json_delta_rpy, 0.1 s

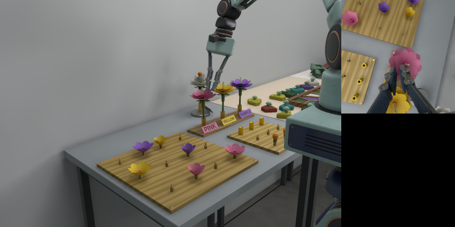R 550 -95 175, 5 27 -96, 85 50 19, 10. Base. Camera -254 817 475, 71 -62 -32, -67 -75 -4

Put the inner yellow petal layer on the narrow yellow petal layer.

{"arm": {"position": {"x": -1.6, "y": 0.1, "z": 2.1}}}
